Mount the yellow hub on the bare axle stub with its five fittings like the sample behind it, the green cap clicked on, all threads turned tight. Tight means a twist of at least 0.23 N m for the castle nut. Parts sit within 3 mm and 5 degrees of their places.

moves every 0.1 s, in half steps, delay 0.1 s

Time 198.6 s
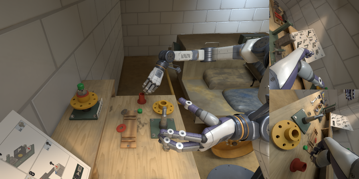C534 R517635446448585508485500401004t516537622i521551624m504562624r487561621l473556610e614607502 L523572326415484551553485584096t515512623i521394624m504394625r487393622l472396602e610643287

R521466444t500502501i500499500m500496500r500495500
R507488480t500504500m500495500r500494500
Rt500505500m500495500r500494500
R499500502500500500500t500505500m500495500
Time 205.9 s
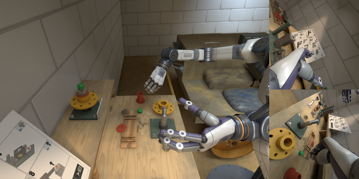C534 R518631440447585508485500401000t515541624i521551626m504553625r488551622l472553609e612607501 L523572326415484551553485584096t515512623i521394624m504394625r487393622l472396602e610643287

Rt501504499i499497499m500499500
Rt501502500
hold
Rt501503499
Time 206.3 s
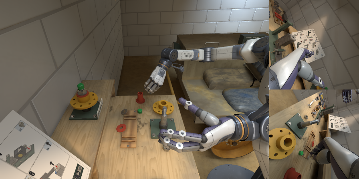C534 R518631440447585508485500401000t514542624i521552626m504551625r488551622l472553609e612607501 L523572326415484551553485584096t515512623i521394624m504394625r487393622l472396602e610643287

hold
hold
Ri500497499
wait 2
R494506515t501502499i500499499m500501500r500501500l500501500
R484514533t500491501i501512502m500511501r499511501l498510502
R475522551t500476501i501522501m500524501r500520501l498521502
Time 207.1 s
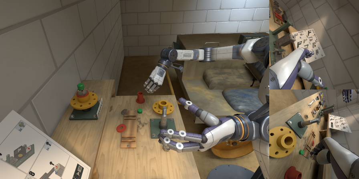C534 R517632442447585508485500401000t514542624i521552626m504552625r488552622l472554609e612607501 L523572326415484551553485584096t515512623i521394624m504394625r487393622l472396602e610643287

R468526564t500470500i500528500m500527500r500524500l500529500
R467526565i499517498r500522499
R469526559502500501500i499511498m500510499l502512498
R476522547m500504500
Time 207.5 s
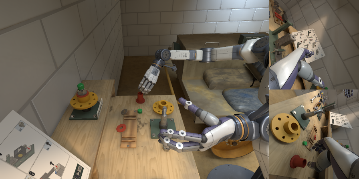C534 R510638455447585507485499401051t514513624i521578626m504579625r487579622l472583610e613607501 L523572326415484551553485584096t515512623i521394624m504394625r487393622l472396602e610643287

R485514531t501499500
R493506517
hold
hold
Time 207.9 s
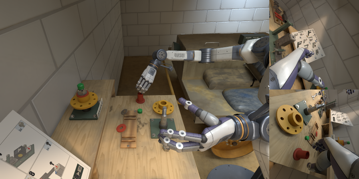C534 R507640461447584508485500401056t515511624i521582625m504582625r487583621l472585609e612608500 L523572326415484551553485584096t515512623i521394624m504394625r487393622l472396602e610643287

hold
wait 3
R500516500
R500534500
R500548500
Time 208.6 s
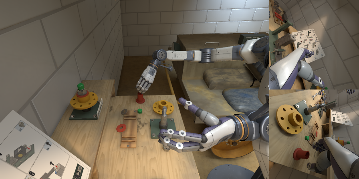C534 R507641461447584508485500401056t515511624i521582625m504582625r487583621l472585609e612608500 L523572326415484551553485584096t515512623i521394624m504394625r487393622l472396602e610643287

R500552500
R503544500
R500528500
R500514500
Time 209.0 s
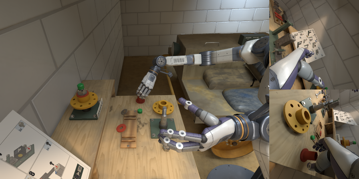C534 R508652461447584508485500401056t515511624i521582625m504582625r487583621l472585609e613612499 L523572326415484551553485584096t515512623i521394624m504394625r487393622l472396602e610643287

hold
R500500500
hold
Rt500506500i500495500m500495500r501495500l500496500
hold
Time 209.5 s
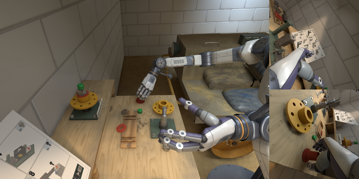C534 R508654461447584508485500401056t515511624i521582625m504582625r487583621l472585609e613613498 L523572326415484551553485584096t515512623i521394624m504394625r487393622l472396602e610643287

R500500500i500495500m500495500r500495500l500496500
Rt500504500i500495500m500495500r500495500l500497500
Rt500504500i500495500m500495500r500495500l500496500
Ri500495500m500495500r500495500
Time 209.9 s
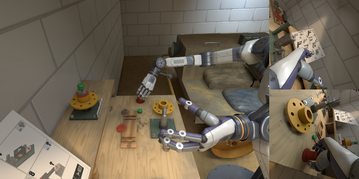C534 R508654461447584508485500401042t515518624i521575625m504575625r488576622l472579610e613613498 L523572326415484551553485584096t515512623i521394624m504394625r487393622l472396602e610643287

Rt500504500i500495500m500495500r500495500l500496500
Rt500504500i500496500m500495500r500495500l500496500
Ri500496500m500495500r500495500l500496500
Rt500504500i500496500m500495500r500495500l500496500
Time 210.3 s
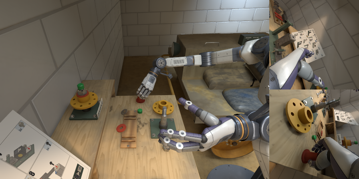C534 R508654461447584508485500401032t515522624i521569625m504569625r488570621l472574609e613613498 L523572326415484551553485584096t515512623i521394624m504394625r487393622l472396602e610643287

Rt500504500i500496500m500495500r500495500l500495500
Rt499499500i500495500m500499500r500495500l500495500
Ri500495500r500495500l500495500
Ri500495500m500500499r500495500l500494500
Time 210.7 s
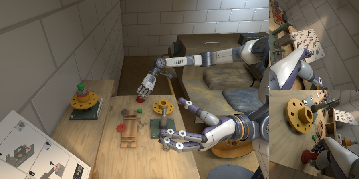C534 R508653461447584508485500401027t515523625i521564625m504566626r488564622l472569610e613613498 L523572326415484551553485584096t515512623i521394624m504394625r487393622l472396602e610643287

Ri500495500r500501500l500494500
Rt500501500i500495500l500494500
Ri500495500l500494500
Ri500495500l500494500
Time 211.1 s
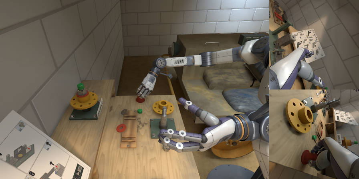C534 R508654461447584508485500401026t515521624i521558626m504566625r487564622l472561610e613613498 L523572326415484551553485584096t515512623i521394624m504394625r487393622l472396602e610643287

Rt500504500i500499500r500499500l501498500
Rt500509499i500497499m500498500
R500498500t500510499m500497500l500500499
R500484500i500497499r500499499l500499500
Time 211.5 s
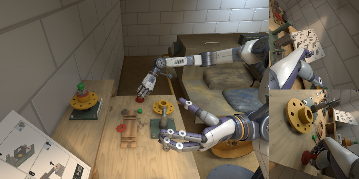C534 R508654461447584508485500401019t515526624i521555625m504566625r487564622l473558610e613613498 L523572326415484551553485584096t515512623i521394624m504394625r487393622l472396602e610643287

R501468498t500506498i500497499m500497499r500498499l500498500
R507448488t500506499i500497499m500496499
R513436472t500506498i500496499m500496499l500498500
R523434448t500505499
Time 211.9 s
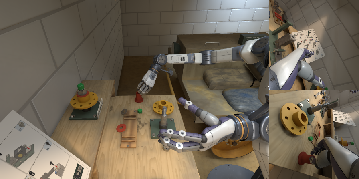C534 R508645459447584508485500401008t516533623i521551624m504562624r487563621l473556609e613611499 L523572326415484551553485584096t515512623i521394624m504394625r487393622l472396602e610643287

R536442424t499500502i500500502m500497501r500496500l500497500e498480509
R540448415m500497501e494484505
R539448412t500500502m500497501r500496500e487490498
R525466442t500505500m500495500r500496500
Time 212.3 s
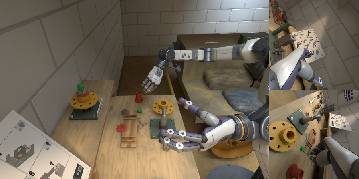C534 R516632443447584508485500401005t515534625i521551626m504558625r487559621l472553609e613607501 L523572326415484551553485584096t515512623i521394624m504394625r487393622l472396602e610643287

Rt500506500m500495500r500496500
Rt500506500m500495500r500496500
R499500502500500500500t500503500i500499500m500499500r500495500
Rt501507497i500496498m500498499
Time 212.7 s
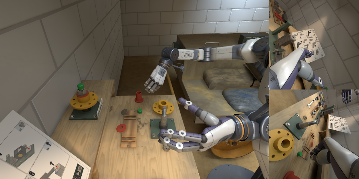C534 R518629438447584508485500401000t515540625i521551626m504552625r487554621l473553609e611606501 L523572326415484551553485584096t515512623i521394624m504394625r487393622l472396602e610643287

R501500498t501512495i499493497m500497498
Rt501510497i499494498m500497499
Rt501503499i500497499m501500500
Rm500500501
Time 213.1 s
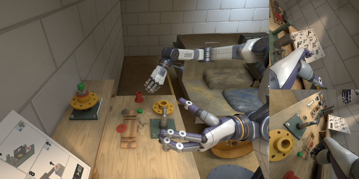C534 R518629438447584509485500401000t514543624i521552626m504551624r487551621l473553609e611606501 L523572326415484551553485584096t515512623i521394624m504394625r487393622l472396602e610643287

hold
hold
R493504512t501501499i500504500m500504500r500503501l499503501
R483512530t500488501i501519503m500514501r500511501l498512502
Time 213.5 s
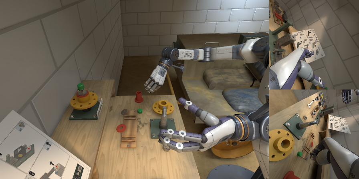C534 R518629438447584508485500401000t514540624i521549625m504551625r487551621l473553609e611606501 L523572326415484551553485584096t515512623i521394624m504394625r487393622l472396602e610643287

R469520549t500475500i502528502m500525501r500527501l498523501
R459528566t500473500i500529501m500526500r500523500l500525499
R456532574t501482499i499519498
R456532577i499510497m500509499r500509499l502511498
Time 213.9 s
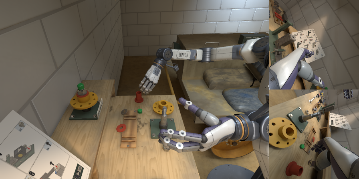C534 R511634450447584508485500401045t514516625i522576627m504577626r487576622l471577610e611607501 L523572326415484551553485584096t515512623i521394624m504394625r487393622l472396602e610643287

R463526564
R472518544i500502499
R484508525
R495502511
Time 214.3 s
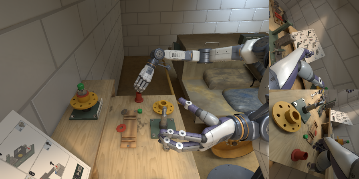C534 R504639463447584508485500401056t515512624i521582625m504582625r487582622l472585609e609608498 L523572326415484551553485584096t515512623i521394624m504394625r487393622l472396602e610643287

R499500502
hold
hold
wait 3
R500516500499498502500
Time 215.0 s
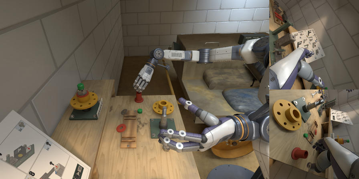C534 R503639463447584508485500401056t515511624i521582625m504583625r487582622l472585609e608608498 L523572326415484551553485584096t515512623i521394624m504394625r487393622l472396602e610643287

R501536498
R501548498
R500552500
R500544500
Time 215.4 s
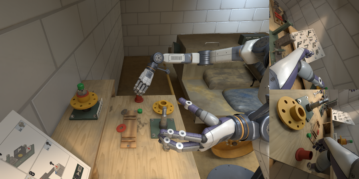C534 R503647463446584507486500401056t515511624i521582625m504583625r487582622l472585609e609611497 L523572326415484551553485584096t515512623i521394624m504394625r487393622l472396602e610643287

R500530500
R500514500
hold
hold
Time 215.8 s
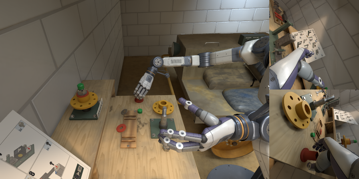C534 R503653463446584508486500401056t515511624i521582625m504583625r487582622l472585609e610613496 L523572326415484551553485584096t515512623i521394624m504394625r487393622l472396602e610643287

Rt500506500i500495500m500495500r500495500l500494500
hold
Rt500506500i500495500m500495500r500495500l500494500
Rt500504500i500495500m500495500r500495500l500494500
Rt500503500i500495500m500495500r500495500l500494500
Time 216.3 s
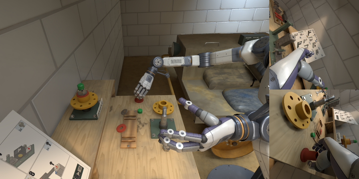C534 R503653463446584508486500401045t515517624i521577625m504577625r487577622l472578609e610613496 L523572326415484551553485584096t515512623i521394624m504394625r487393622l472396602e610643287

Rt500503500i500495500m500495500r500495500l500494500
Rt500503500i500495500m500495500r500495500l500495500
Rt500503500i500495500m500495500r500495500l500495500
Rt500503500i500495500m500495500r500495500l500495500
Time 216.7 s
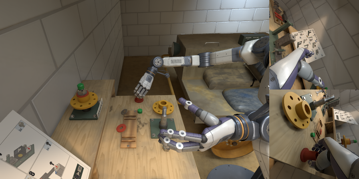C534 R503653463446584508486500401035t516521624i521571625m504571625r487571622l472571609e610613496 L523572326415484551553485584096t515512623i521394624m504394625r487393622l472396602e610643287

Rt499503500i500495500m500495500r500495500l500495500
Rt499504500i500495500m500495500r500495500l500495500
Rt500499500i500495500m501500500r500495500l500495500
Rt500504499i500499499m500499499r500496500l500498500
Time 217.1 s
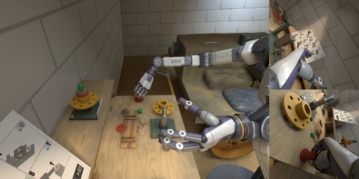C534 R503653463446584508486500401029t515522624i521566626m504567626r487565622l472564609e610613496 L523572326415484551553485584096t515512623i521394624m504394625r487393622l472396602e610643287

Rt501510498i500497499m500498499
Rt501515497i500496498m500496498
Rt501510498m500497499
R500498500i499494499m500496499r500499500l500499500
R500484500m500495499
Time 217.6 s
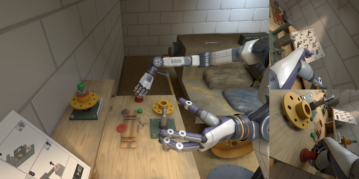C534 R503653463446584508486500401027t515524624i521566625m504567625r487561622l472563609e610613496 L523572326415484551553485584096t515512623i521394624m504394625r487393622l472396602e610643287

R502466497
R508446486
R515434469
R527434443e505476516
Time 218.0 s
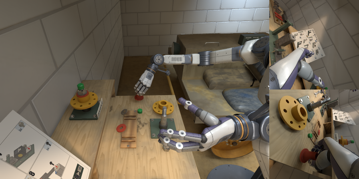C534 R504646462446584508486500401027t516523624i521566626m504567626r487561622l472562609e610611497 L523572326415484551553485584096t515512623i521394624m504394625r487393622l472396602e610643287

R538444421t500511498i500494498
R542446412t500513498i500493498
R543448410t500514497
R543446410m501495498
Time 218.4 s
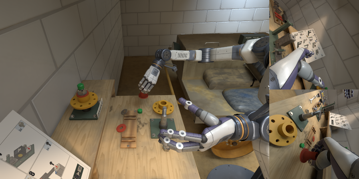C534 R511633446446584508485500401027t515524624i521565625m504567626r487561622l472562609e610607500 L523572326415484551553485584096t515512623i521394624m504394625r487393622l472396602e610643287

R542448412
R542448412
R543446410
R543446410
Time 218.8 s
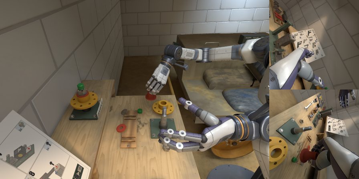C534 R521621427446584508485500401027t515524624i521565625m504567625r487561622l472562609e606606498 L523572326415484551553485584096t515512623i521394624m504394625r487393622l472396602e610643287

R542450412
R541458414
R538472421
R526500447
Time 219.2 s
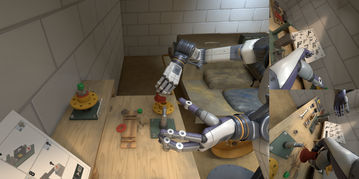C534 R530611408446584508485500401027t515524624i521565625m504567625r487561622l472562609e595605490 L523572326415484551553485584096t515512623i521394624m504394625r487393622l472396602e610643287

R512526477
R504524495
hold
R500502500
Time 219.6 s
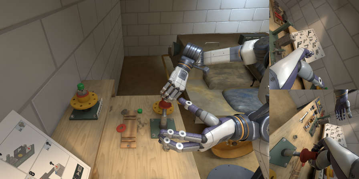C534 R534613400446584508485500401027t515524624i521565625m504567625r487561622l472562609e593607486 L523572326415484551553485584096t515512623i521394624m504394625r487393622l472396602e610643287

hold
hold
R499500502
hold
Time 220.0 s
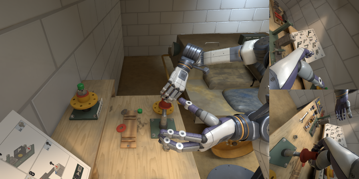C534 R534613400446584508486500401027t515524624i521565625m504567625r487561622l472562609e593607486 L523572326415484551553485584096t515512623i521394624m504394625r487393622l472396602e610643287

R499500502
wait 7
R501498498
hold
hold
hold
R500508497
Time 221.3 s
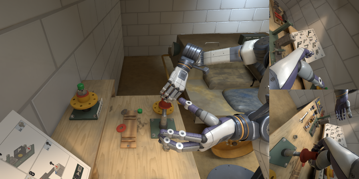C534 R534613400446584508486500401027t515524624i521565625m504567625r487561622l472562609e593607486 L523572326415484551553485584096t515512623i521394624m504394625r487393622l472396602e610643287

R498520496498500499500
R500536497
R500552500
R500570500
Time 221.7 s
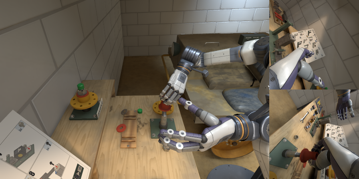C534 R534617400447584507486499401027t515524624i521565625m504567625r487561622l472562609e594610486 L523572326415484551553485584096t515512623i521394624m504394625r487393622l472396602e610643287

R499582502
R502582501
R502576501
R500556500
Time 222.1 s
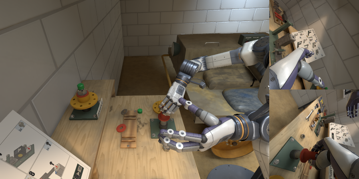C534 R534634400447584507486499401027t515524624i521565625m504567625r487561622l472562609e600616487 L523572326415484551553485584096t515512623i521394624m504394625r487393622l472396602e610643287

R500534500
R500516500
hold
R500500500
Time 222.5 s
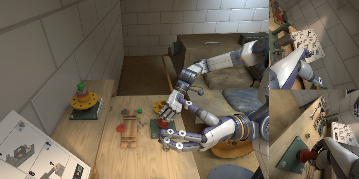C534 R534643400447584507486499401027t515524624i521565625m504567625r487561622l472562609e603620487 L523572326415484551553485584096t515512623i521394624m504394625r487393622l472396602e610643287

hold
Rt501511498i500495499m500496499
Rt500504500i500498500m500499500
R500496500t500499500i500501500m500501500r500501500l500501500
R500484500t500497500i500503500m500503500r500504500l500504500
R500466500t500495500i500505500m500505500r500506500l500506500
R500442500t500484499i500518499m500516499r500521500l500520501
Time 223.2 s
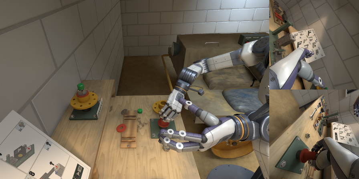C534 R534641400447584507486499401031t515522625i521567626m504569626r487562622l472563609e603619487 L523572326415484551553485584096t515512623i521394624m504394625r487393622l472396602e610643287

R500424500t500481500i500523500m500519500r500526500l499524500
R499410504m500517500l499521498
R502410514t500493500r500512499l501511498
R506440546l501505498
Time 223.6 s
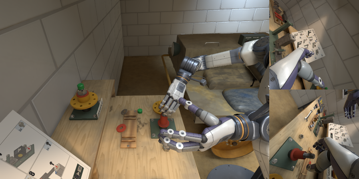C534 R533626400447584507486499401069t515504625i521589626m504587626r487587622l471588609e598613487 L523572326415484551553485584096t515512623i521394624m504394625r487393622l472396602e610643287

R510478577500502497500
R512518588501500496500
R511542590501500496500l501499501
R509554589
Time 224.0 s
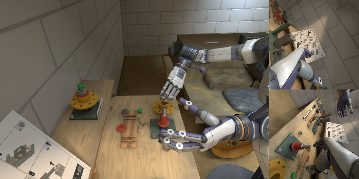C534 R536619414448585507485499401074t515502624i521591626m504591626r487592621l472593607e605607497 L523572326415484551553485583096t515512623i521394624m504394625r487393622l472396602e610643287

R510556584500500497500
R510560574501500496500l500501500
R508562560501502496500
R504554535
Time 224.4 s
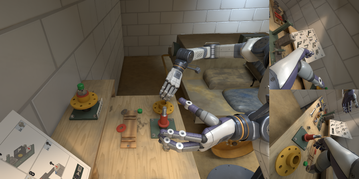C534 R538632432450586507485500401074t515502624i521591626m504591626r487592621l473592608e622603507 L523572326415484551553485583096t515512623i521394624m504394625r487393622l472396602e610643287

R501542513500500497500
R500524500
R500508500
hold
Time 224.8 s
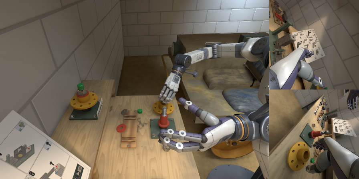C534 R538641437452587507485500401074t515502624i521591626m504591626r487592621l473592608e626603508 L523572326415484551553485584096t515512623i521394624m504394625r487393622l472396602e610643287

hold
hold
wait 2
R498516499
R498532499
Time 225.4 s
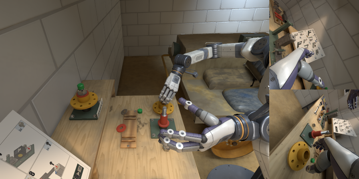C534 R538641437452587507485500401074t515502624i521591626m504591626r487592621l473592608e626603509 L523572326415484551553485584096t515512623i521394624m504394625r487393622l472396602e610643287

R500544500
R500548500
R501542498
R500526500
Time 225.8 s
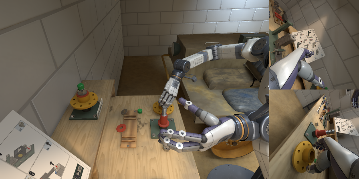C534 R538650437452587507485500401074t515502624i521591626m504591626r487592621l473592608e627606508 L523572326415484551553485584096t515512623i521394624m504394625r487393622l472396602e610643287

R500514500
hold
hold
hold
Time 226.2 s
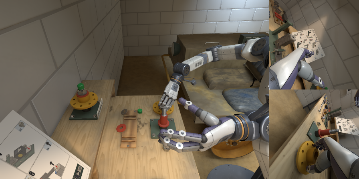C534 R538653437452587507485500401074t515502624i521591626m504591626r487592621l473592608e627607507 L523572326415484551553485584096t515512623i521394624m504394625r487393622l472396602e610643287

Rt500505500i500496500m500495500r500494500l500495501
Rl500495501
Rt500505500m500495500r500494500l500495501
Rt500505500i500496500m500495500r500495500l499500499
Rt500505500m500495500r500495500l499502499
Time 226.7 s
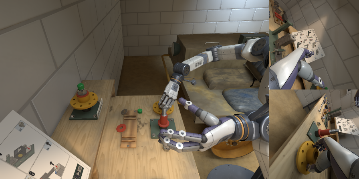C534 R538653437452587507485500401064t515507624i521587626m504586626r487586621l474583611e627607507 L523572326415484551553485584096t515512623i521394624m504394625r487393622l472396602e610643287

Rt500505500i500496500m500495500r500495500l499503498
Rt500505500i500496500m500495500r500495500l499503498
Rt500504500i500496500m500494500r500495500l499503498
Rt500504500i500495500m500499500r500495500l499508498
